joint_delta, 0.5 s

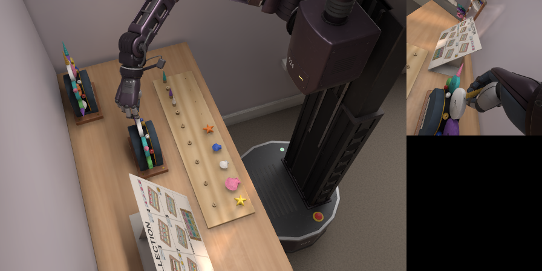R joints 104 33 -119 79 -54 36 149, 591 -76 251, 2 3 -100, 51 86 4, 6, tips 12 28 104, 21 48 106, 5 45 105, -8 34 50, -18 33 46. Torso joints 695. Base. Camera 641 646 1215, -18 -51 -84, -94 34 0

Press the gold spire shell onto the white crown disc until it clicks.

R490497499494501499496494t501506498i499495499m500499499r500500500l500500500 B500500500
